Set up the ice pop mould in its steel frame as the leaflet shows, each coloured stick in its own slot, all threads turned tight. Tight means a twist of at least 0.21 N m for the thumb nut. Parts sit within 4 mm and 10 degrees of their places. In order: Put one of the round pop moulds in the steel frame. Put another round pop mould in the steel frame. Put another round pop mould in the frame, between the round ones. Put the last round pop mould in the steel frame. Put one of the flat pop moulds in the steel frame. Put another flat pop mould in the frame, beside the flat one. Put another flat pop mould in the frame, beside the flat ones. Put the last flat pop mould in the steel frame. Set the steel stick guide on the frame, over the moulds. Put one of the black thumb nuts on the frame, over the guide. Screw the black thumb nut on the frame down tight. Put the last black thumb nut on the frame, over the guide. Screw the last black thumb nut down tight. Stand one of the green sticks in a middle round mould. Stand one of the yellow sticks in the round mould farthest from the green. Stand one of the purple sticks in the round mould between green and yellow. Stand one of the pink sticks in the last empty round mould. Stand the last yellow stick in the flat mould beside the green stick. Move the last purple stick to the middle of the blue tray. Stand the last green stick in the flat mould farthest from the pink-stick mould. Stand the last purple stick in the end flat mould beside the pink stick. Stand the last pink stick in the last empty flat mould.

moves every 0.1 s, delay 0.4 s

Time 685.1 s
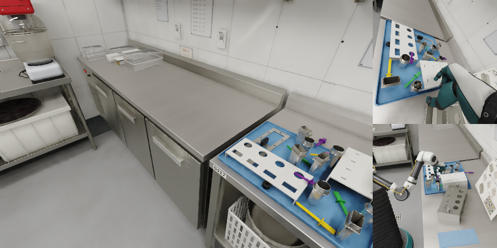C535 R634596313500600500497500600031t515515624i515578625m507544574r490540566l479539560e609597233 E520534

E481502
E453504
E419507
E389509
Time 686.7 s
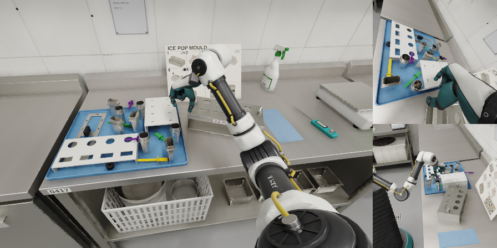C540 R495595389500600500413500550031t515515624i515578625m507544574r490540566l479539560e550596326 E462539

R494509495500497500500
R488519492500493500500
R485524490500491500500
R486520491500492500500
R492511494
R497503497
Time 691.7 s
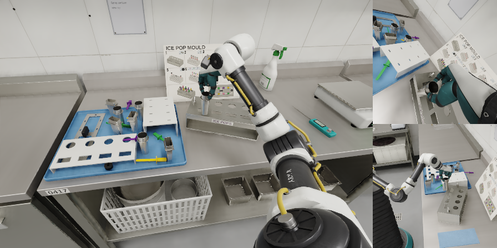C540 R524590406499600499456500590017t515525624i515569625m507545563r490542556l478541551e566585325 E462539

R536498520500521499500
R524498513500515499500
R512499506500508499500
hold
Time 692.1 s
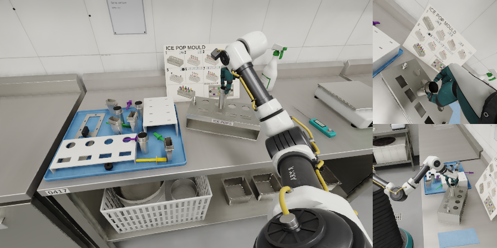C540 R545590418499600500495500600017t515525624i515569625m507545563r490542556l478541551e563583328 E462539

hold
R499498498501500499500
hold
hold
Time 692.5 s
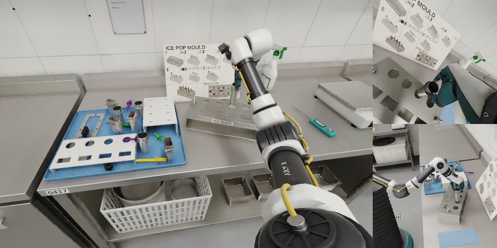C540 R554590423500600499514501599017t515525624i515569625m507545563r490542556l478541551e559582330 E462539

hold
hold
hold
R499497497
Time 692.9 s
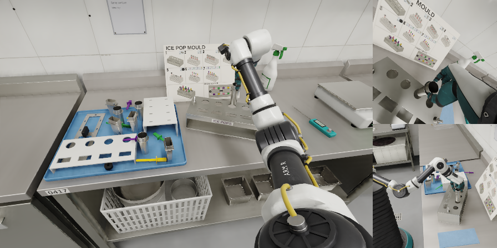C540 R554590423500600500514500599017t515525624i515569625m507545563r490542556l478541551e558582330 E462539

hold
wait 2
R499504495500500501500
R499513493500500502500
R500523494
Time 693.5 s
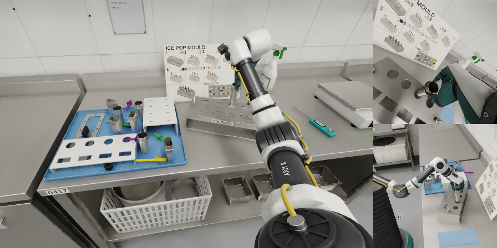C540 R554590423501600500514500599017t515525624i515569625m507545563r490542556l478541551e559582330 E462539

R500529497501500501500
R500532498
R500531498
R499524498
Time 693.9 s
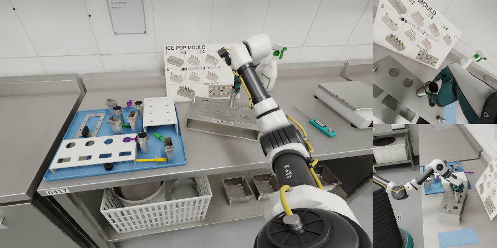C540 R553595422499600500514500599017t515525624i515569625m507545563r490542556l478541551e564584327 E462539

R499516498t500508498i501492498
R500507498t500503500i500497500
Rt500499500i500501500
Rt500497500i500503500
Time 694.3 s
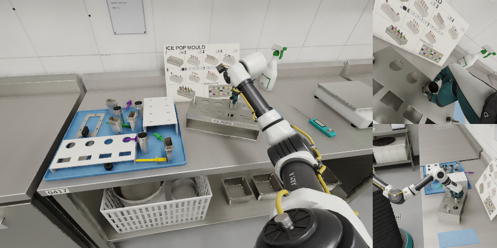C540 R553609422499600500514500599017t515525624i515569625m507545563r490542556l478541551e568589323 E462539

Rt500495500i500505500
Rt500494500i500505500m500499505r500500503l500499502
Ri500502500m500498507r500499504l500498505
Rt500498500m500499508r500500505l500499504
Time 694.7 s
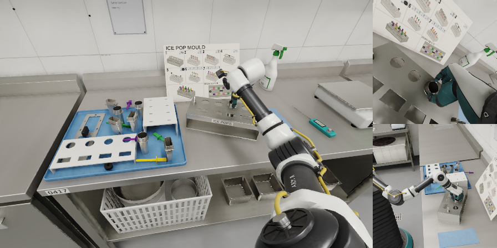C540 R553611422498600501514500599020t515523625i515572625m507545563r490542556l478541551e568589322 E462539

Rm500500506r500500504
Rr500500503l501500502
Rm499500502
Rr500500502l500500502
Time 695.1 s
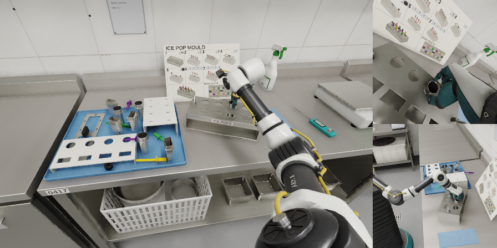C540 R553611422498600501514500599026t514518625i515576625m507543569r490542559l478540555e568589322 E462539

Rm500500501r500500502l500500502
R499496498
R498488498r500499501
R494480499t500497500i500503500r500499501
R478482499500499501500l500499501
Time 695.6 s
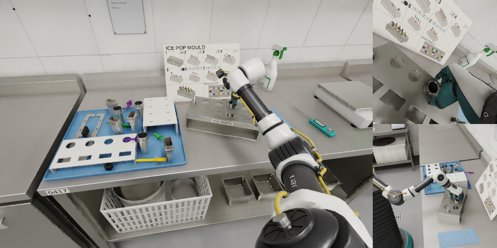C540 R553611422498600501514500599026t514518625i515575625m506543574r490542564l478540558e568589322 E462539

R461490499500497503500r500499501
R449496499500496503500
R445497499500496503500l501500500
R444498499500496503500
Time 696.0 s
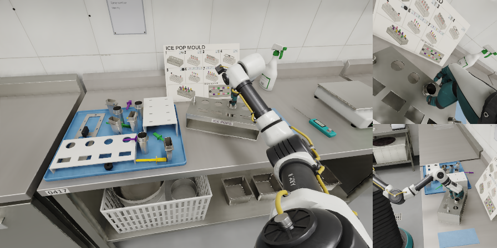C540 R550606422498600501513500599029t514516625i515578625m506543574r490541565l478539559e564589324 E462539

R445498499500496504500
R446498499500496504500
R445498499500496504500
R445498499500496503500
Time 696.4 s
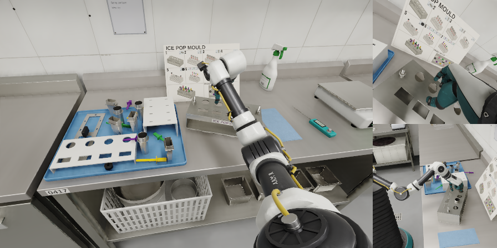C540 R528605422493600500507500600031t514515625i515578625m506543574r490540566l479539560e546594328 E462539

R444498499500496503500
R446498499501497504500
R445498499501497504500
R446498499500496504500
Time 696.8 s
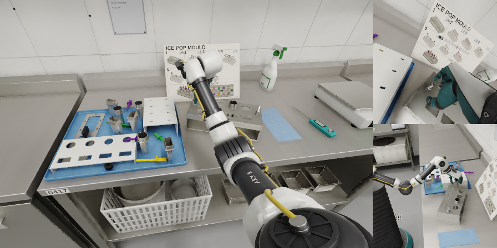C540 R504605422488599499502501600031t514515625i515578625m506543574r490540566l479539560e528595330 E462539

R444498499500496504500
R446498499500496503500
R445498499501496503500
R447497499501497504500
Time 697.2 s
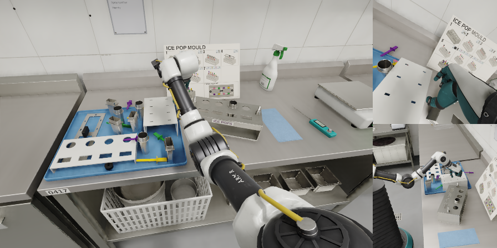C540 R481605423482598498496501600031t514515625i515578625m506543574r490540566l479539560e511591329 E462539

R449498499500497504500
R460497499500497503500
R472498498501498502500
R487498498
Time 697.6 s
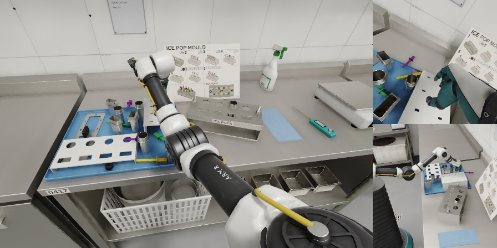C540 R458605423478597497491501600031t514515625i515578625m506543574r490540566l479539560e497582328 E462539

R496498498
hold
hold
hold
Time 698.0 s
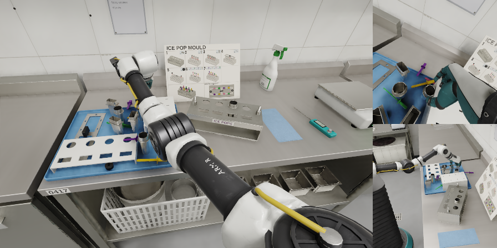C540 R446605424475597497488500599031t514515625i515578625m506543574r490540566l479539560e490573327 E462539

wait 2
R501509500
R501520502
R501524501
R501520499
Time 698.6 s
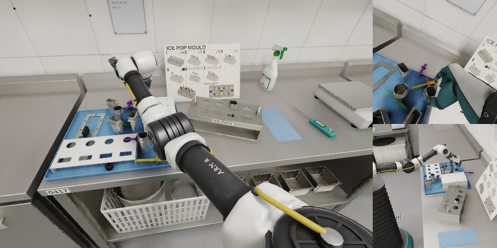C540 R445605424475597497488500599031t514515625i515578625m506543574r490540566l479539560e490574327 E462539

R501512497
hold
hold
Rt500506500i500495500
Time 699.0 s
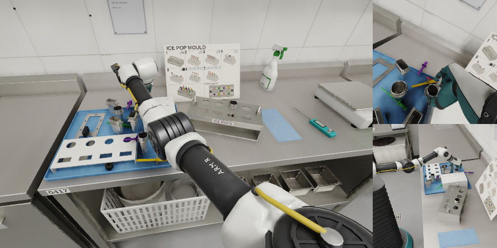C540 R445613425475597497488500599031t514515625i515578625m506543574r490540566l479539560e490574327 E462539

hold
Ri500495500
Rt500505500i500494500
Rt500505500
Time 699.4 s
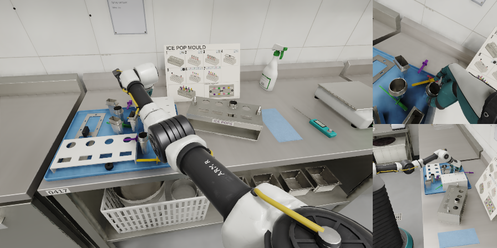C540 R446615425475597497488500599031t514515625i515578625m506543574r490540566l479539560e491575327 E462539

Ri500494500
Rt500501500i500499500
Rt501505499i501494499r500500499
Rt501509498i501491498m500500497r500500497l500500498
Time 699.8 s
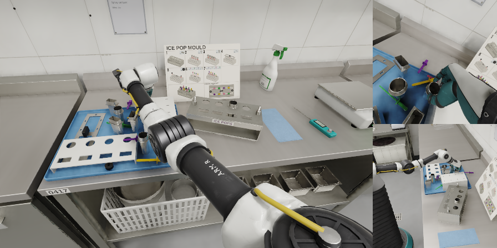C540 R446615425475597497488500599020t515522625i515571626m506543574r490540566l479539560e491575327 E462539

Rt501511497i501489497
Rt501511497i501488497m500500497r500500497l501500497
Rm500500497r500500497
Rm500500497r500500497l501501497
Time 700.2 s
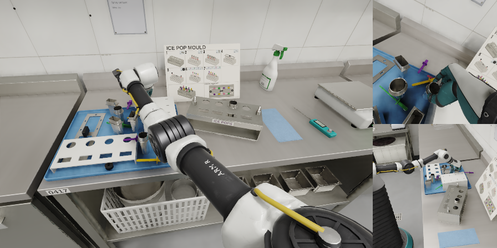C540 R446615425475597497488500599017t515524625i515569626m507543573r490540565l479539559e491575327 E462539

Rm500500497r500500497
hold
Rm500500497r500501497l500500498
hold
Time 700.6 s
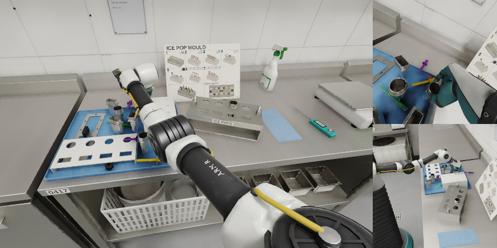C540 R446615425475597497488500599016t515525624i515568625m507543569r490540561l479539556e491575327 E462539

Rt500511498m500500497l500500498
R501497498m500501498r499501498l500501498
hold
hold
Rm500501499r500502499l500501499
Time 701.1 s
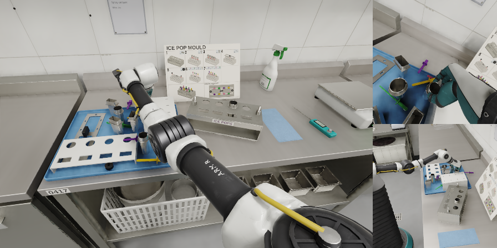C540 R446615425475597497488500599016t515525624i515568625m507543565r491541558l479540553e491575327 E462539

hold
R501492497
R501482497
R501475498503500503500
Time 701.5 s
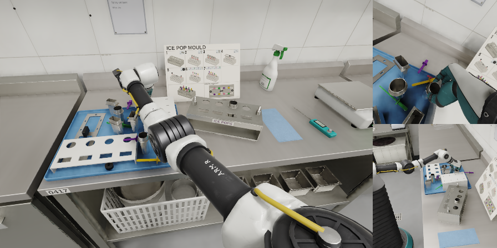C540 R446615425475597497488500599017t515525624i515568625m507545563r490542556l478541551e491575327 E462539

R502472497506501508500t500509498i502491498
R504475496508502511500i502491498
R505473496511502514500t501510498i502490498
R506471495514502518500t501511497i501488497
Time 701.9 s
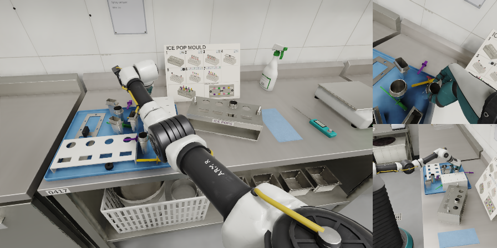C540 R446610425473596498488498599016t514525624i515567625m507545563r490543556l478542550e491576327 E462539

R510470496516504520500
R516469497515506519500
R528473501508509512500
R541480506498512503500
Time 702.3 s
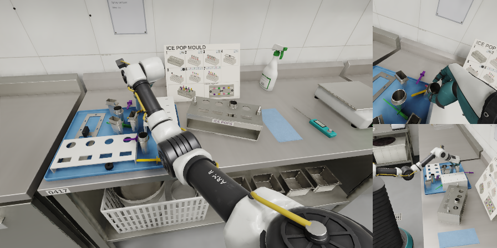C540 R447599424455588514493481598016t514525624i516567625m507545563r490543556l478542550e498592323 E462539

R549487510490514495500
R551493510486514491500
R551494511484514489500
R552495511483515488500
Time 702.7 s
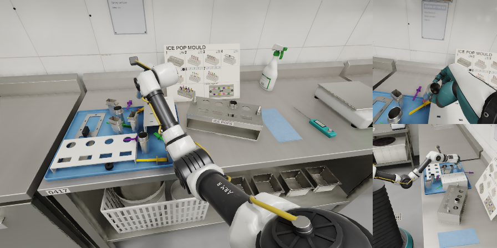C540 R458588426444577530510470595016t514525624i515567625m507545563r490543556l478542550e507600323 E462539

R552494511483515488500
R552495510484514488500
R553496507486514490500
R554499502489515492500
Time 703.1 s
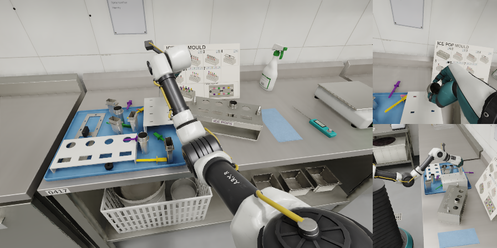C540 R480587431461590522527489596016t514525624i515567625m507545563r490543556l478542550e511589330 E462539

R552502495495514495500
R551503489501514498500
R543504486504511500500
R530502488504508501500
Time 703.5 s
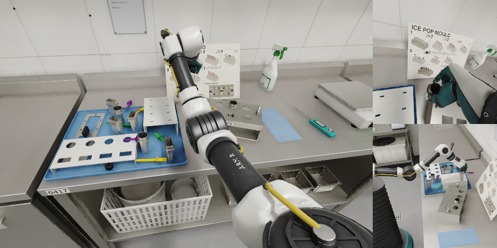C540 R503587434477597508546503589016t514525624i515567625m507545563r490543556l478542550e514576336 E462539

R516501492502505501500
R505499496
hold
hold
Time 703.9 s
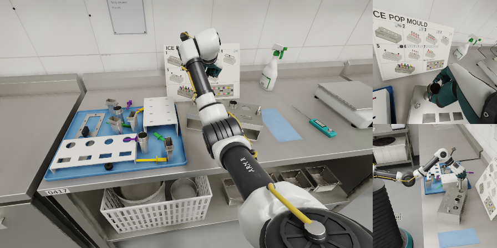C540 R521589430480597515560500580016t514525624i515567625m507545563r490543556l478542550e526585334 E462539

hold
hold
hold
hold
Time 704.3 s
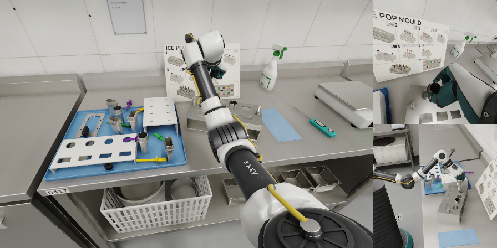C540 R523589429480597516562500579016t514525624i515567625m507545563r490543556l478542550e528586334 E462539

hold
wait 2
R500498499
hold
hold
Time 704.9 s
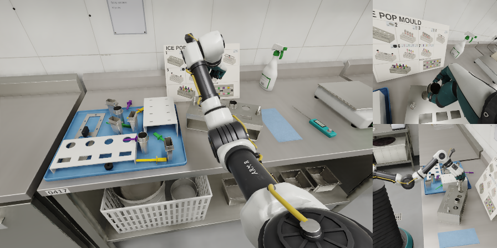C540 R523589429480597516561500579016t514525624i515567625m507545563r490543556l478542550e527586334 E462539

R499503501500500498500
R498508503501500496500
R498516502
R499522499500500498500
R501526498500500499500
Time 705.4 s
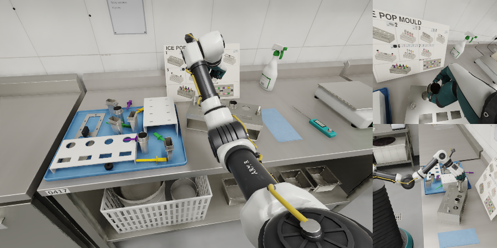C540 R523590430481597515562500579016t514525624i515567625m507545563r490543556l478542550e527585334 E462539

R501526498
R500525499
R500522498
R499516498
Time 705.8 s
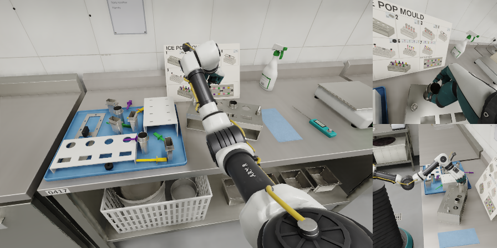C540 R522600431484597516561498579016t514525624i515567625m507545563r490543556l478542550e527590332 E462539

R500511498t501508499i501491498
Rt500503500i500497500
R500500498t500499500i500501500
Rt500497500i500503500
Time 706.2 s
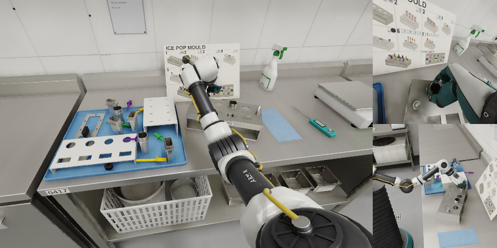C540 R522610431484597516561497579016t514525624i515567625m507545563r490543556l478542550e529595330 E462539

Rt500495500i500505500
Rt500494500i500507500m500499505r500498504l500499503
Rt501496500i501505500m500499506r500499504
Rm500500506r500498507l501498506
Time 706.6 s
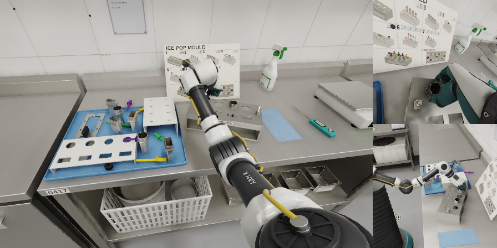C540 R522611431484597516561497579019t514523624i515569625m507545563r490543556l478542550e529595329 E462539

Rt501500500m500500506r500500504l500499503
Rm499499505r500500503
Rr500500502l500500502
Rm500500502r500500502
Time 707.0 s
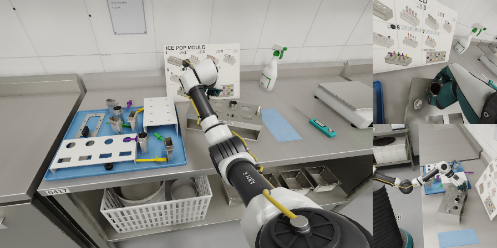C540 R522611431484597516561497579027t515518624i515575625m507544569r490541560l478540554e529595329 E462539

Rr500500502
R500496498l501500502
R500487498r500499501
R499477498t500497500i499503500r500499501
R492469497501499501500
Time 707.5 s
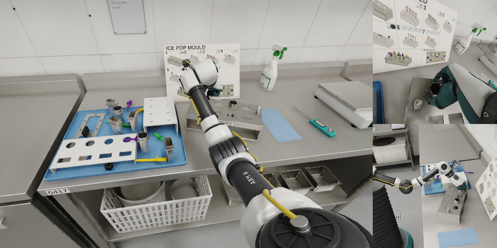C540 R522611431484597516561497579027t515518624i516576625m506544574r490541565l478540558e529595329 E462539

R482469495501497502500
R466478492501494503500
R452491489501493504500
R445498488501492504500
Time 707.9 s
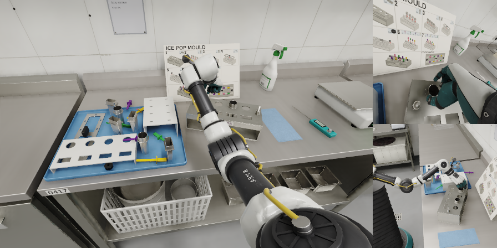C540 R521604431483597516561497579030t515516624i515578625m506544574r490540566l479539559e528593331 E462539

R445498488501491504500
R446498488501491505500
R446498488502491505500
R447498489502492505500
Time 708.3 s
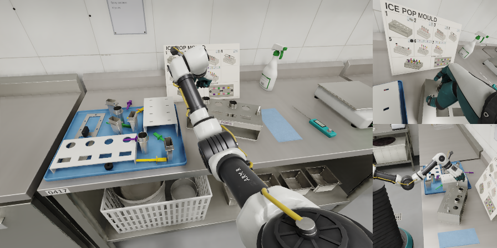C540 R503599427477596516553499585031t515516624i515578625m506544574r490540566l479539559e518592330 E462539

R446498488502492505500
R446499488501492505500
R446499488501491505500
R446498489502491505500
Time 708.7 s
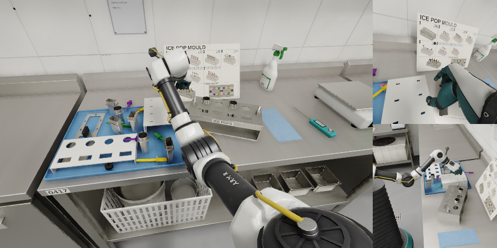C540 R480599423469594514542500591031t515516624i515578625m506544574r490540566l479539559e507593326 E462539

R446498488502491505500
R446498488502492505500
R446499488502492505500
R446501489502492505500
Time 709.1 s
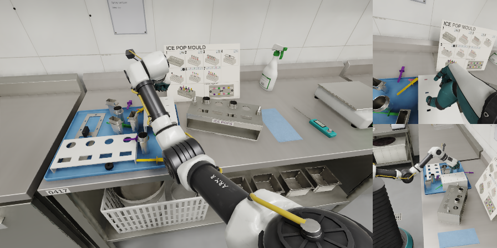C540 R457599419461591512530501595031t515516624i515578625m506544574r490540566l479539559e496591323 E462539

R451504489501492504500
R468511492501495503500
R485516495
R497512498500499501500
